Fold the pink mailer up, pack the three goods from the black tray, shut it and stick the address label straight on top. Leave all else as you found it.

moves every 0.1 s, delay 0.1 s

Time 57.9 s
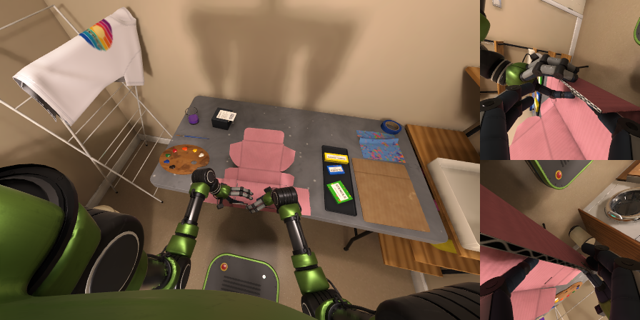C556 R521714326438578499444454431068t500459645i512540646m488548647e560658229 L509704328591539485460592497078t500548645i512453647m488453646e451658252

Rm500495500 L486496522
L475495528t500501500
Rm500496500 L466496527
L456498520
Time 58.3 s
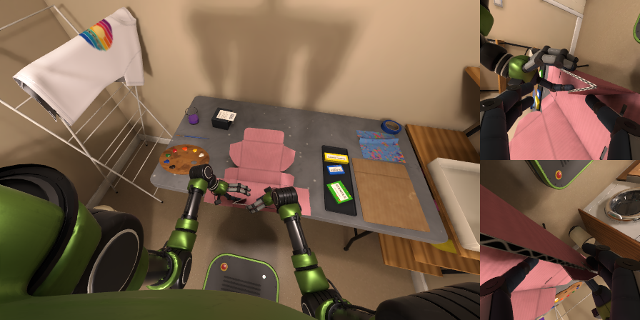C556 R521714326438578499444454431069t500459645i512542646m488548647e560658230 L505703333591539485460592497079t500548646i512453647m488453646e452658257

L453499514
Rt500495500 L465499508
Ri500501500
L495500501
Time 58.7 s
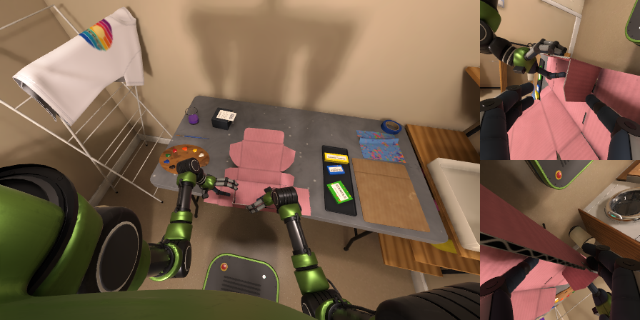C556 R521714326438578499444454431069t500459645i512542646m488548647e560658229 L490702339591538485461592497079t500548646i512453647m488453646e451658262

hold
hold
hold
L500499499
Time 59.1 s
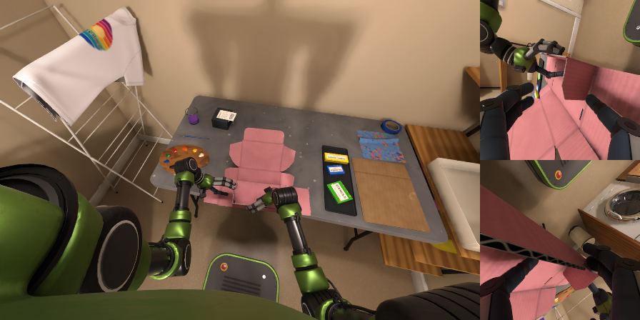C556 R521714326438578499444454431070t500459644i512542646m488548647e560658229 L489702339591539485460592497079t500548646i512453647m488453646e451658263

L500499498
L500499498
hold
hold
R499511493501500500500 L484503520510501500500
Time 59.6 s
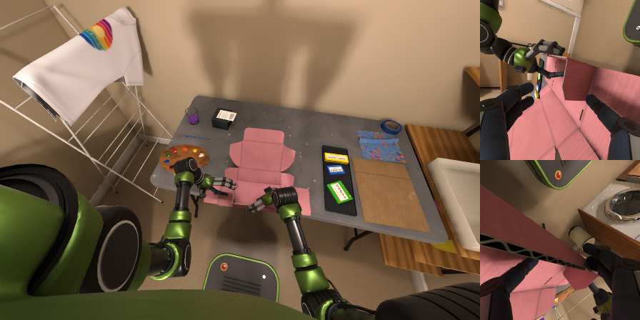C556 R521714326438578499444454431070t500459644i512542646m488548647e560658229 L489702339591539485460592497079t500548646i512453647m488453646e451658262

R499514492505500500500 L469507543521503500500
R499514492505500500500 L465513567530507504500
L474517575532510508500
L490515565528512510500
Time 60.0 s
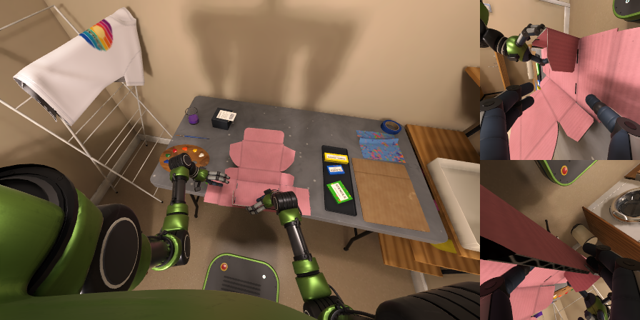C556 R521715326438579506443461427069t500459644i512542646m488548647e561658226 L480705354590543490460589520079t500548646i512453647m488453646e450657269

L505511547523513510500
L526508521518516508500
L541504502515517506500
L535497487509513504500
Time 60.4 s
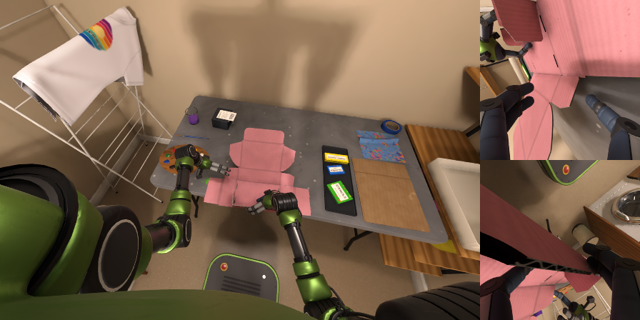C556 R521715325439579506443462427068t500460644i512542646m488549646e561658225 L483709369583555488457576550079t500548646i512453647m488453646e449654281

L519488480
L509481474
L510478470
L520479470
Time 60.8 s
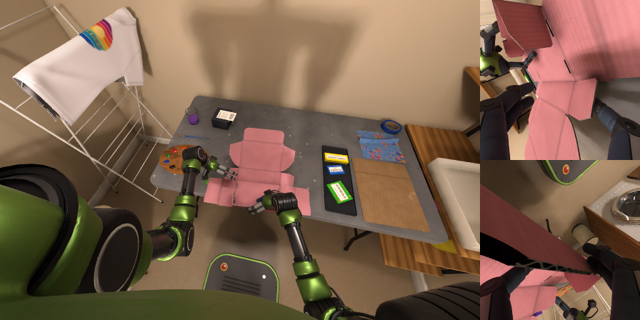C556 R521715326439579506443462427068t500460644i512542646m488549646e561658225 L490705362580558484460571558080t500549646i512453647m488453646e452655276

L528483473
L536489481
L540496489
L540504499t500498500
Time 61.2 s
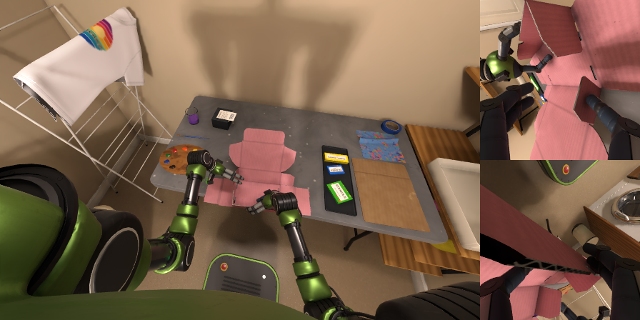C556 R521715326439579506443462427069t500460644i512542646m488549646e561658225 L500700354580558484459571558080t500550646i512453647m488453646e453657267

L537511506
L530514511
L522514512
L513511510
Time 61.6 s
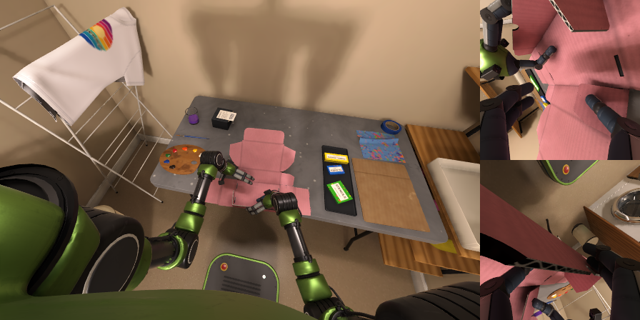C556 R521715326439579506443462427068t500460644i512542646m488549646e561658225 L512703356580558484460571557079t500548646i512453647m488453646e455657270

L506507507t500500499
hold
L499500500
L491492493t500501500
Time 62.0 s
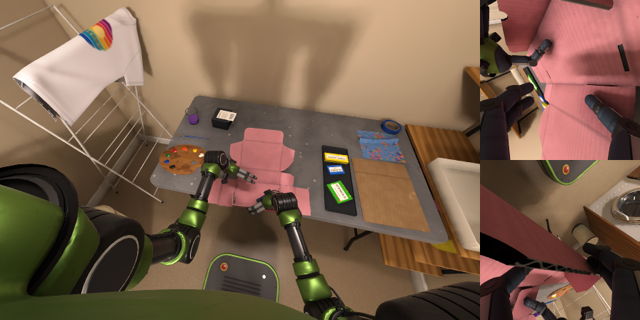C556 R521715326439579506443462427068t500460644i512542646m488549646e561658225 L514706358580558484460572557078t500547645i512453647m488453646e456656273

L481485486t500502500
L469482485
L461484489t500502501
L453489496500501500500
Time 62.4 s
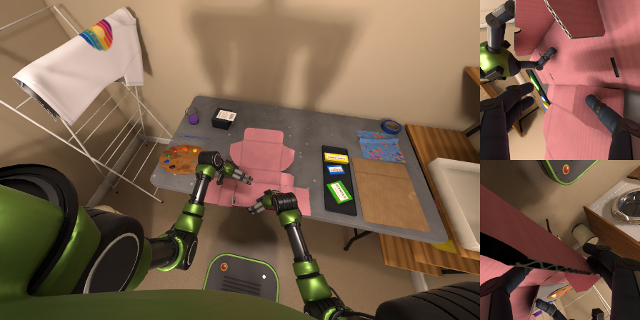C556 R521715326439579506443462427068t500460644i512542646m488549646e561658225 L509702355580558484460571557079t500548645i512453647m488453646e454657269

L452494501
L464497502t500499500
hold
hold
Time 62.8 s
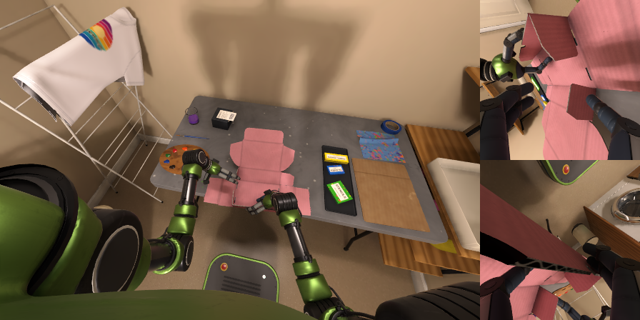C556 R521715326439579506443462427069t500460644i512542646m488549646e561658225 L493699354580558484460571558080t500549646i512453647m488453646e452657267

hold
L500500500
hold
L487501497499495500500t500508500i500492500m500491500
L464502491496487499500t500516500i500484500m500484500
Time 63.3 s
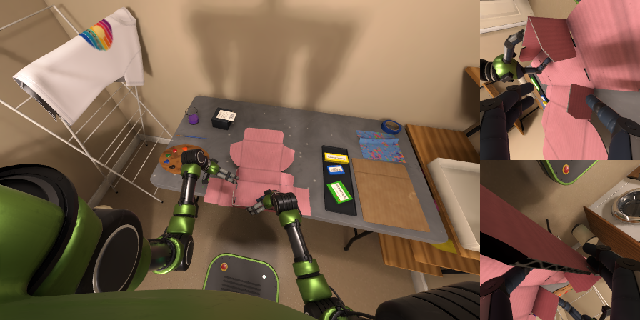C556 R521715326439579506443462427069t500460644i512542646m488549646e561658225 L492699354580558484460571558079t500548646i512453647m488453646e452657267

L444502479493480497500
L435500464491477496500
L436504454490476495500
L438512453489475494500
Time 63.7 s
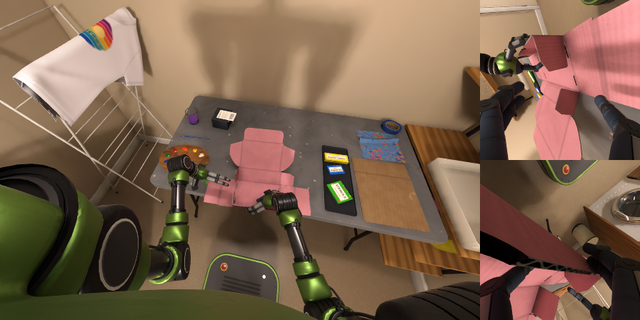C556 R521715326439579506443462427068t500460644i512542646m488549646e561658225 L477699349583555496452576545109t500563646i512438647m488438647e451658258

L440526460488473494500
L442540468487472494500
L446553475487472495500
L451562479487473495500
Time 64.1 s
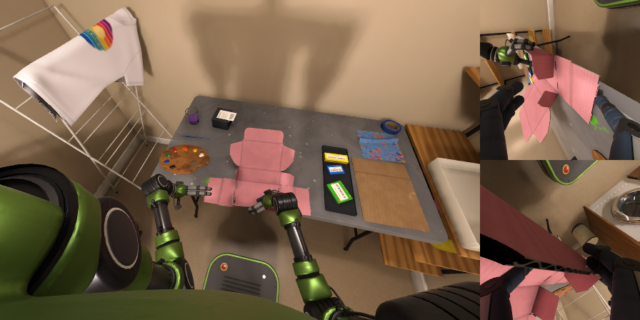C556 R521715326439579506443462427069t500460644i512542646m488548647e561658225 L456706335586550515448584519110t500564646i512437647m488437646e456658247

L460568481488476496500
L471571482488479497500
L485566485489485497500
L500554490491492498500
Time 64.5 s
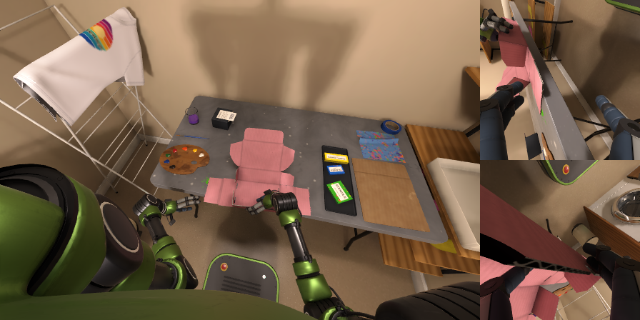C556 R521715326439579506443462427069t500460644i512542646m488548646e561658225 L441728328582547533453588492110t500564646i512437647m488437646e456658249

L519537497494501498500
L540523501496509498500
L545511509498512498500
L534503518
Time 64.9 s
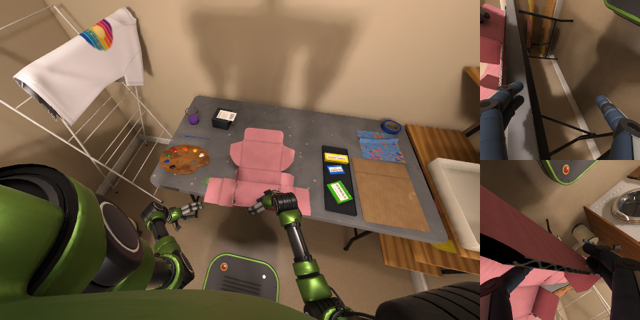C556 R521715326439579506443462427069t500460644i512542646m488548646e561658225 L446743326582547531456588483110t500564646i512437647m488437646e453658253

L517496521
L506491515
L501482506
L500471501
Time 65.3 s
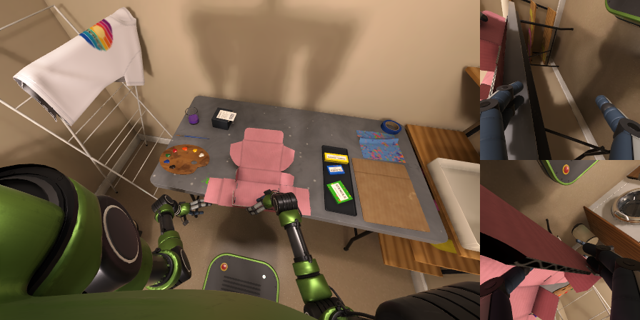C556 R521715326439579506443462427069t500460644i512542646m488548646e561658225 L454743332585547525456588485110t500564646i512437647m488437646e451658255

L501456501502501503500
L505443502504502507500
L511434503506504512500
L518432503508505517500
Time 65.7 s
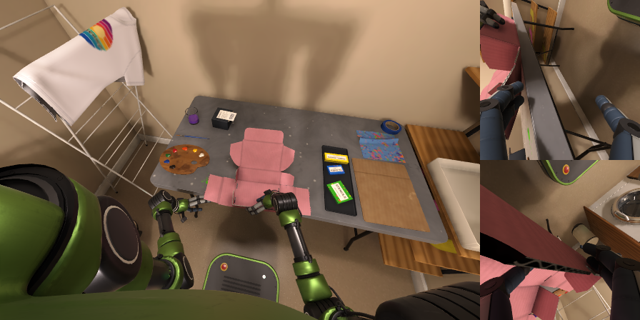C556 R521715326439579506443462427069t500460644i512542646m488548646e561658225 L455730332583549525453587487110t500564646i512438647m488437646e454658249

L526438505509506519500i500498499
L532448510509506519500
L535462520515510514500i500497499
L536477534525517505500i500496499
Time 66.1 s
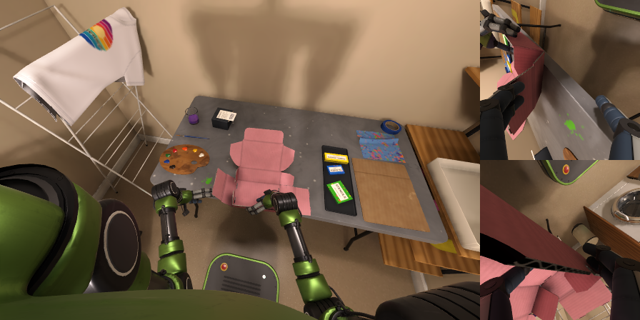C556 R521715326439579506443462427069t500460644i512542646m488548647e561658225 L462709334573564525434575498110t500564646i512439647m488437646e456656238

L538490547533526491500
L542498556534532475500
R499510495494500501500 L543503557530532465500i500497500
R499510496492500502500 L540506553525528463500
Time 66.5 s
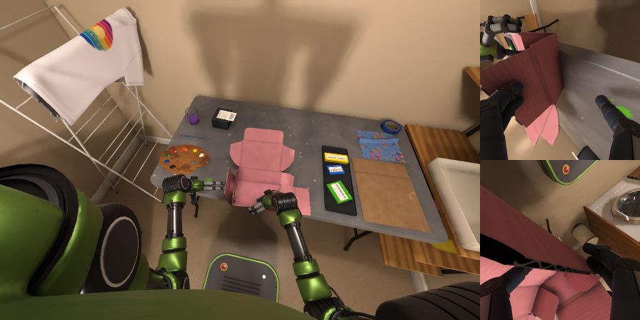C556 R521715326439579506443462427069t500459644i512542646m488548647e561658225 L475703348582552524442572538111t500564646i512436646m488437646e454657243

R500509497489500502500 L536507547519522466500
R500508498487501502500 L533507540509514474500
R500508498486501502500 L532505534499510482500i500501500
R500507498486500503500 L532502522493510489500i500502500
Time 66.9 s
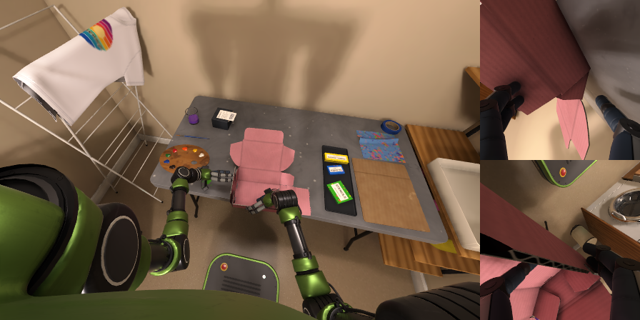C556 R521715326438579502444458429068t500460644i512542646m488548647e561658228 L489704363599511504489574567112t500564646i512433646m488437646e449657269

R500507498486500503500 L531499511492513492500i500503500
R499507497489500503500 L522498503495510495500i500503501
L512498500497506497500i500503501
L504499499i500504501
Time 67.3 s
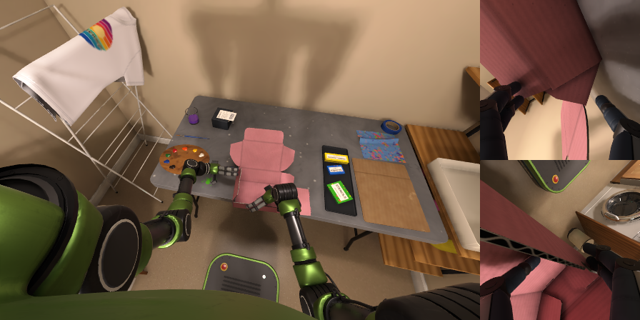C556 R521714327438578494444450434067t500461644i512542646m488548647e559658234 L499704368600499490507579561112t500564646i512434646m488437646e449652286

hold
hold
Li500503501
R499509495 L501499498502500500500t500495500i500507501m500505500
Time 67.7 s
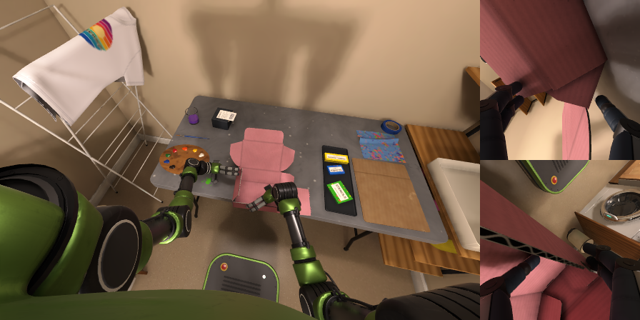C556 R521714327438578493444449434067t500461644i512542646m488548647e559658234 L500704368599497488509579560111t500564646i512436646m488437646e449652288

R500511495 L501497495505501498500i500506500
L501494490509501497500t500499500i500502500m500501500
R500511495 L501490483512499498500t500491501i500509501m500508501
L501488477513497500500t500481501i500516502m500515501
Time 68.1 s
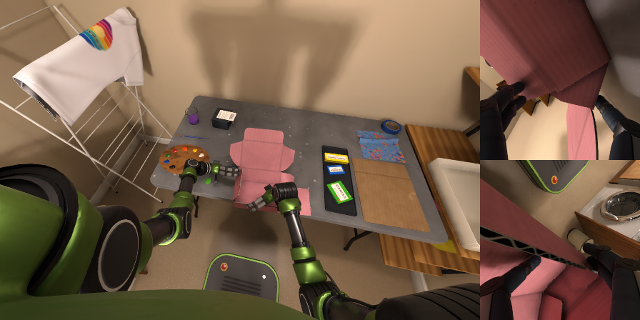C556 R522714327438578493444449434066t500463644i512542646m488549647e559658234 L500703367599496487512575565104t500561646i512439646m488440646e449652287

L501488472512495502500t500480501i500517502m500515501
L502491472509493503500t500490500i500509501m500507500
L502495474506492504500t500492498i500509499m500507499
L503498481503493504500t500495499
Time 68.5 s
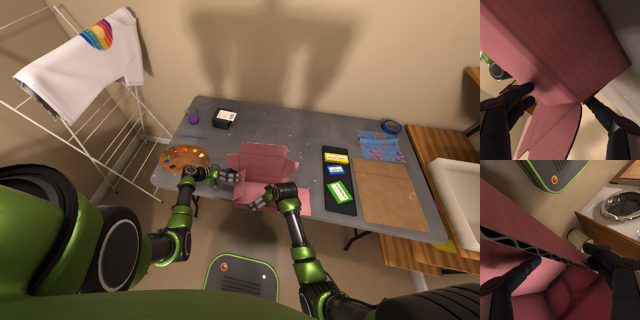C556 R522714327438578493444449434066t500463643i512542646m488549647e559658234 L500699359600499492506567574074t500545647i512453648m488455647e450656272

L502499488t500496499
Lm500502500
Lt500496500i500501500
L502500497500500500500t500496500m500499500
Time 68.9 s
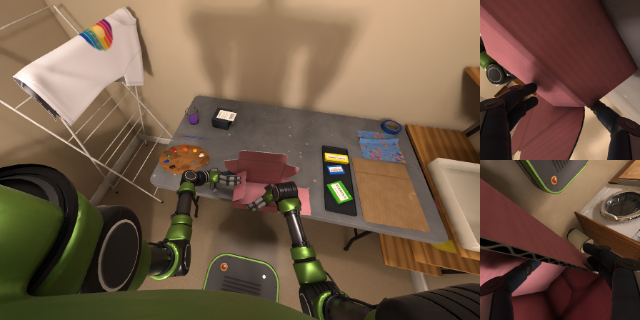C556 R522715327437578493444449435065t500464643i512542646m488550647e559658234 L500699355600502497501565576071t500546645i512457646m488459647e451658263

Lt500497500
L502501497501500501500t500494500i500502500m500501500
R499510493498500501500 L501505497506498502500t500483498i500510499m500510499
R500511492500499501500 L500509496511496505500t500470494i500520497m500520497
R500511492501499501500 L502510496513494507500t500463490i500527495m500524495
L504509496513494510500t500472493i500521497m500516497
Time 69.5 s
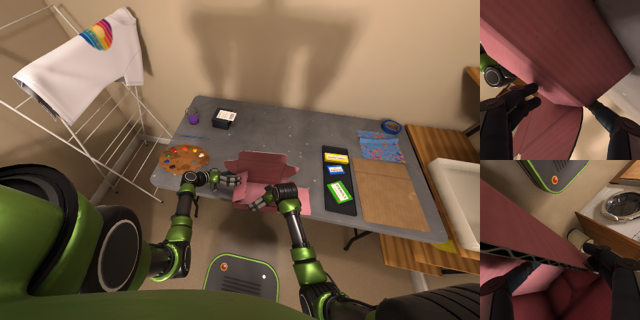C556 R522715327438578494444450434064t500465643i512542646m488550646e560658233 L500700355600504499498561580058t500539645i512461646m488468646e451658261

L506508497512494515500t500475493i500521496m500513497
L507507496510496519500t500485497i500514498m500505500
L507507496508498522500t500493500i500507500m500498502
L507507496506499523500t500498502i500502501m500492504
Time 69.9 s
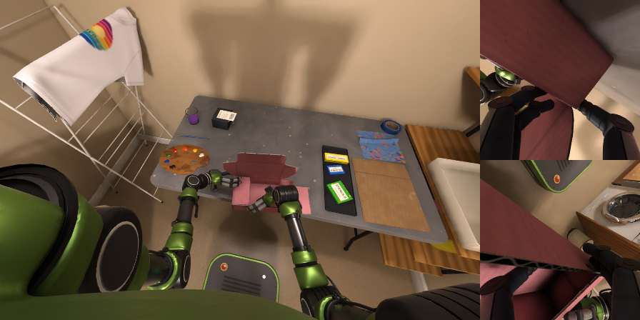C556 R522715326438578495445452431063t500467643i512542646m488552646e560658232 L501703356598519508484547587026t500523642i512476644m488486642e452658255

L508507497505499523500t500499501i500499501m500491503
L508507498504498524500t500501501i500498501m500493502
L507506500502495523500t500501501i500497501m500495501
L505505502502493521500t500501501m500496501
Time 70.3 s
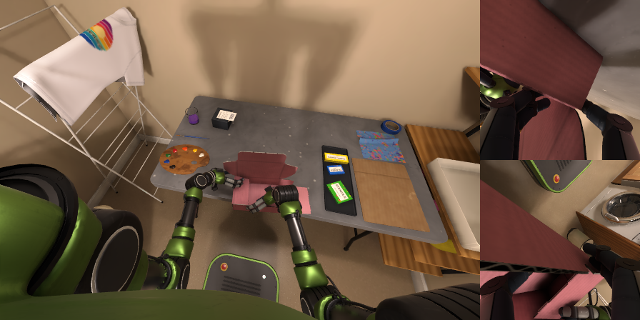C556 R522715327437578495445452432063t500467643i512542646m488552646e560658232 L503705356590543511472536589033t500526644i512475645m488478646e451658251

L503503502501494514500t500499500i500501501m500499500
Lt500509500i500492501m500489500
Lt500505501i500497501m500495501
Lt500510500i500490500m500490500
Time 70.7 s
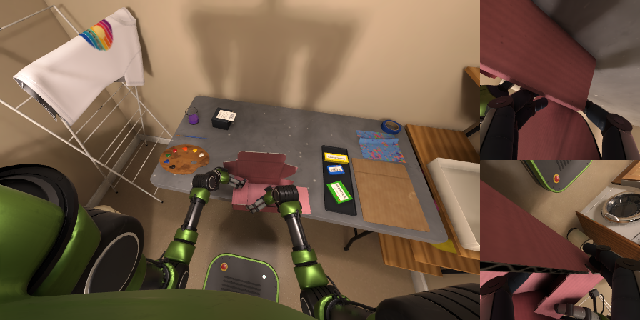C556 R522715327437578495445452432063t500467643i512542646m488552646e560658233 L504706357579559516461528588039t500528645i512472646m488473646e450658248

Lt500506500i500491500m500494500
Lt500505500i500490500
hold
R500500500500500500500 L500500500500500500500
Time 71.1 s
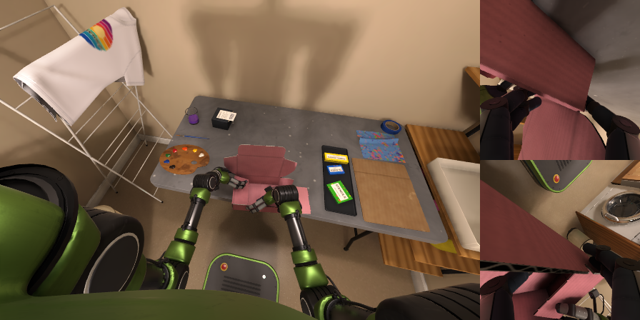C556 R522715326437578495445451432063t500467643i512542646m488552646e560658232 L504706357579559517460528587057t500537645i512462646m488464647e450658248

hold
Li500499500
Li500501500
hold
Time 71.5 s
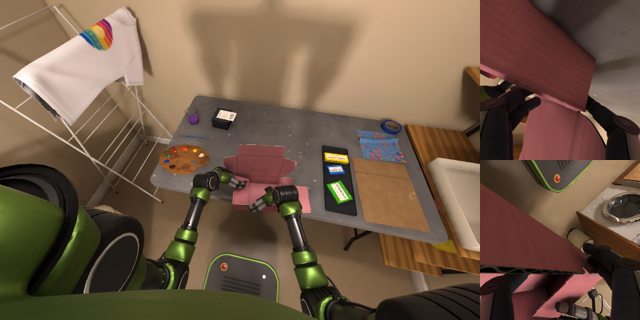C556 R522715326438578495446452431065t500464644i512542646m488549646e560658231 L504706357579559517460528587060t500538645i512459646m488463647e450658248

R500504500498501500500 Li500502500
R500509499496501501500 L501501499i500502501
R500513497495502501500 Li500503501
R500513497495502501500 L501501499501500501500
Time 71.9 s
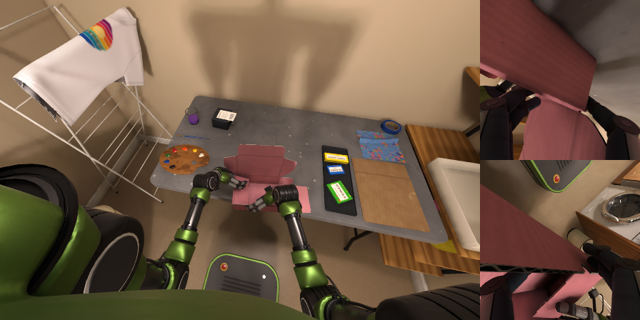C556 R522715327437578495446451432065t500464644i512542646m488550647e560658232 L504706357579559517460528587059t500538645i512461647m488463647e450658248

Li500503500
hold
hold
R499512495495501501500 L495501502497497499500t500503500i500499500m500497500
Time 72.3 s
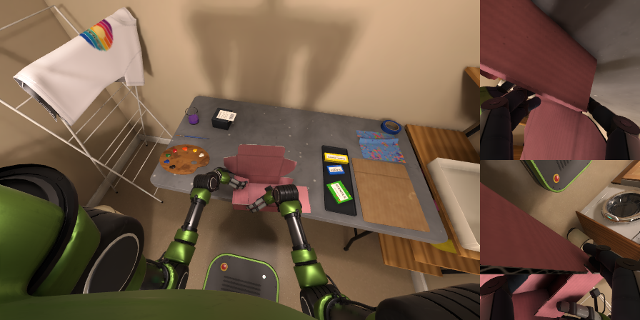C556 R522715327437578495445451432064t500466643i512542646m488551646e560658233 L504706357579560517460528587058t500538645i512462647m488463647e450658248

L490501503495493499500
L490502501492486506500i500498500m500497500
L494502498491480515500
R499511495 L499502494489475523500i500501499
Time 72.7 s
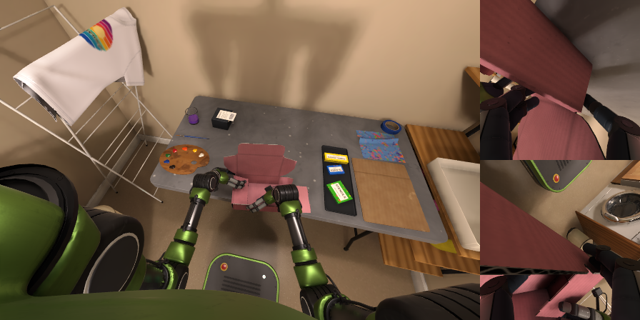C556 R522715327437577495446451432064t500466643i512542646m488552646e559658233 L501706357575563521451532581064t500541645i512459647m488461647e450658248

L504502489487472529500i500502499
L506503484484470532500
L507504479482468530500t500500499
L507504476482470525500t500489499i500504500m500505500
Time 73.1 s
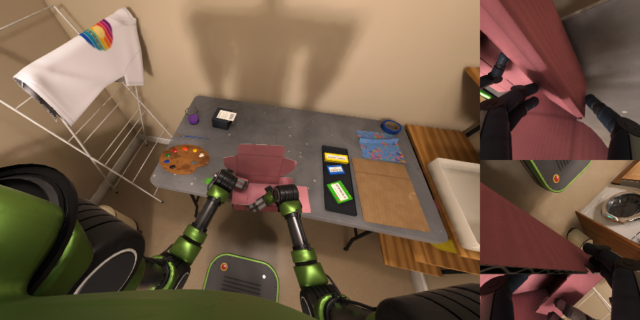C556 R522715327437578495446451432064t500466643i512542646m488552646e560658233 L502708353543586527420522555069t500546646i512460646m488460647e450658251

L505502483488480516500t500492500
Li500505500
Lt500493500i500506500m500504500
Lt500491499i500506500m500504499
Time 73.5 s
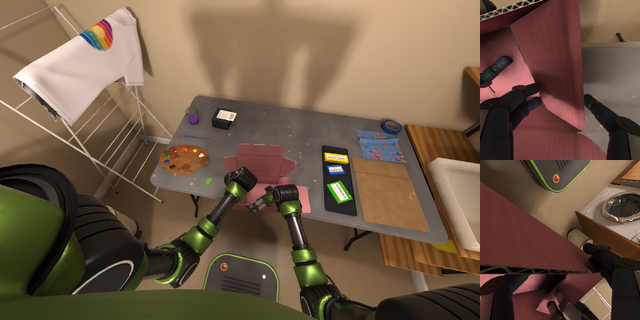C556 R522715327437577495446451432064t500466643i512542646m488552646e559658233 L502709348521595524407512533062t500542645i512462646m488464647e456658260

Lt500490499i500507500m500504499
Lt500492500i500505500
Lt500494500i500503500m500500501
L502501499499499500500t500493500i500503500
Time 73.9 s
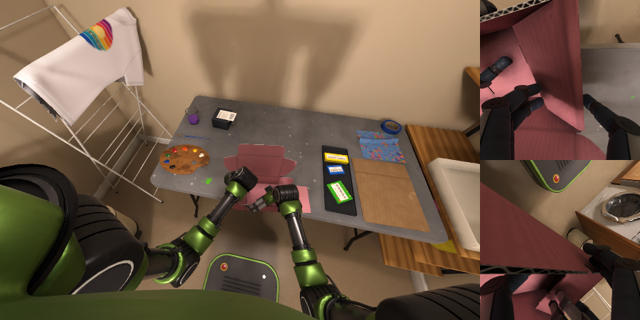C556 R522715327437577495446451432064t500466643i512542646m488552646e560658233 L502709348520595523406512533058t500541645i512464647m488468646e456658260

L500502494494489501500t500486498i500508499m500504500
L498502487489477502500m500506499
L497503487489476502500t500484497i500511498m500508498
L497504491t500484497i500512498m500508498
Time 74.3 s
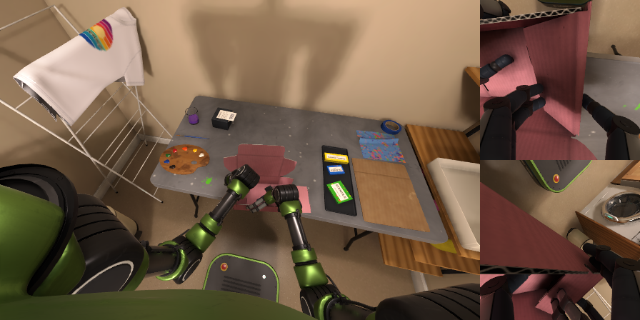C556 R522715327437577495446451432064t500466643i512542646m488552646e560658233 L501709346515597520402512517049t500536645i512468646m488472646e458657262

L497506494496495499500t500484497i500512498m500508498
L497508494498500497500t500484497i500512498m500507499
L497511493498501496500t500484497i500512498m500507499
L497513493499501495500t500484496i500511498m500507499
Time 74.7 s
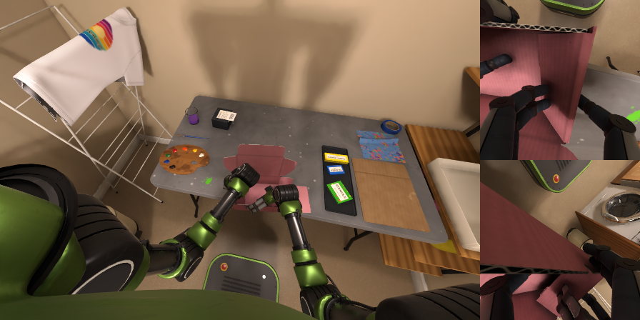C556 R522715327437578495446451432064t500466643i512542646m488552646e560658233 L500710344514598517401513508033t500528644i512476645m488480644e459657264

L497514493499501495500t500484496i500510498m500508499
L498514493t500483496i500509498m500509498
L501515495497500501500t500484496i500508498m500509498
L506516497496500507500t500484495i500508498m500509497
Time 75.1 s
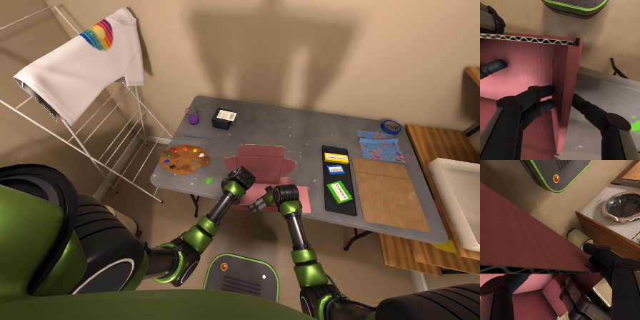C556 R522715327437578495446451432064t500466643i512542646m488552646e560658233 L498713342517597517402516508018t500521643i512485644m488486643e456658261

L507515498496499510500t500484495i500508498m500508497
L506512499497500509500t500487496i500505499m500504499
L505510499498500505500t500492499i500499501m500499502
Lt500496500i500495502m500495503
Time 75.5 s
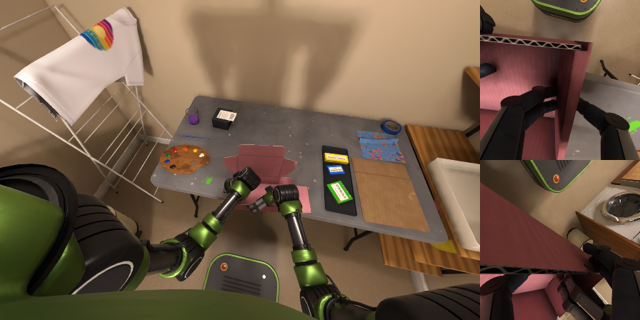C556 R522715327437578495445451432064t500466643i512542646m488552646e560658233 L498716342506599515400505506013t500520642i512490643m488490642e459657264

Lt500498501i500494502m500495502
Lt500499501i500495502m500495502
Lt500499500i500496501
L503503500t500499500m500497501
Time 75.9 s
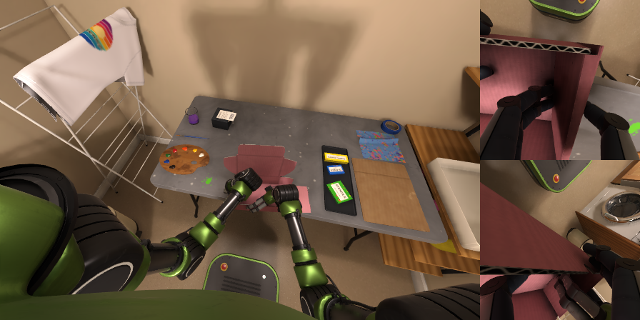C556 R522715327437577495446451432064t500466643i512542646m488552646e560658233 L498717341505599514400504506023t500523645i512483645m488484645e460657265

Lt500499500
Lt500499500i500499500m500498500
Lt500499500i500499501
hold
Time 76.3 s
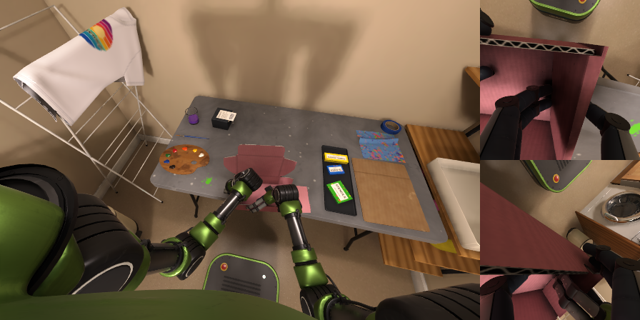C556 R522715327437577495446451432064t500466643i512542646m488552646e560658233 L499718341505599514400504506027t500525645i512481646m488481646e460657265

Lt500495499i500503499m500502499
L500502500t500485495i500512496m500510497
L498501500t500474489i500521491m500518493
L497501501t500468484i500524489m500522491
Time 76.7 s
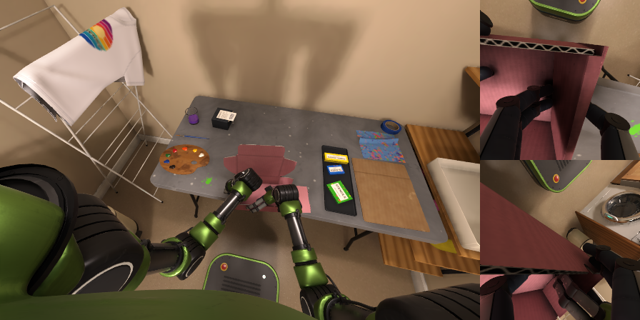C556 R522715327437577495446451432064t500466643i512542646m488552646e560658233 L498718341505599514400505506021t500523644i512485645m488485645e460657265

L498499501500501497500i500516492m500515494
L499498500t500472486i500514495m500511496
L499497500500501496500t500474487m500509497
Li500513495m500510496
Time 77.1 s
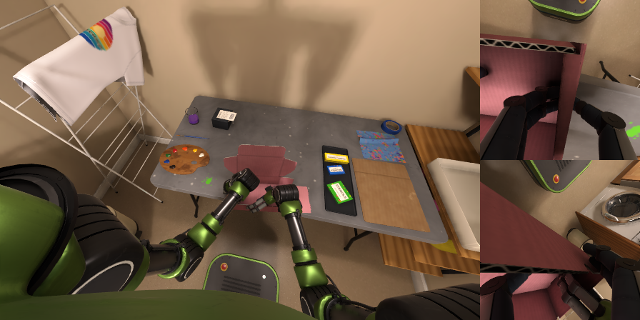C556 R522715327437578495445451432064t500466643i512542646m488552646e560658232 L497718341507599514400506507004t500514642i512494642m488494642e459657264

L500497500t500475487i500515494m500512496
Lt500475486i500516492m500513494
Li500517492m500514495
R498511495496503501500 L502498503500503500500t500474485m500514494
